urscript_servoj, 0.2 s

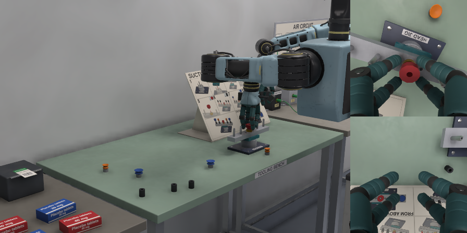R joints 115 51 -121 104 -78 76 137, 475 -240 150, 0 0 -100, 0 100 0, 27, tips 19 -21 131, 19 22 131, -19 22 131, -19 -21 131. L joints 86 7 -96 90 -94 83 -168, 409 -59 95, 0 0 -100, -32 95 0, 20, tips 18 18 131, 19 -18 131, -19 -18 131, -19 19 131. Torso joints 736. Base. Camera -649 1492 602, 66 -71 -25, -73 -68 0
servoj([2.0019, 0.8972, -2.1119, 1.8087, -1.3551, 1.3243, 2.3834]) # right
rq_move(194) # right
set_thumb([0.019, -0.021, 0.131]) # right
set_index([0.019, 0.022, 0.131]) # right
set_middle([-0.019, 0.022, 0.131]) # right
set_ring([-0.019, -0.021, 0.131]) # right
servoj([1.5079, 0.1150, -1.6813, 1.5687, -1.6362, 1.4487, -2.9275]) # left
rq_move(210) # left
set_thumb([0.018, 0.018, 0.131]) # left
set_index([0.019, -0.018, 0.131]) # left
set_middle([-0.019, -0.018, 0.131]) # left
set_ring([-0.019, 0.019, 0.131]) # left
set_torso([0.736])
set_base([0.000, 0.000, 0.0000])

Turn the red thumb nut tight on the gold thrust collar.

rq_move(193) # right
servoj([1.5052, 0.1172, -1.6798, 1.5705, -1.6389, 1.4510, -2.7792]) # left
rq_move(215) # left
set_thumb([0.019, 0.017, 0.131]) # left
set_index([0.019, -0.017, 0.131]) # left
set_middle([-0.019, -0.017, 0.131]) # left
set_ring([-0.019, 0.017, 0.131]) # left
set_base([0.000, 0.000, 0.0004])
